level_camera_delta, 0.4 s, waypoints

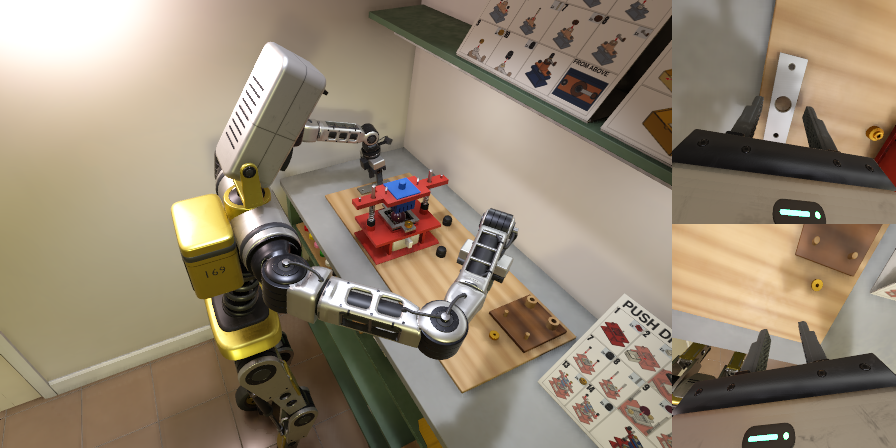R 347 800 668, 0 100 1, 81 0 -59, 40. L 156 933 1315, 19 98 8, 42 0 -91, 56. Base. Camera 987, 0 66 75, 100 0 0

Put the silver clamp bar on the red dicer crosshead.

R503502493500500500500 L500500500
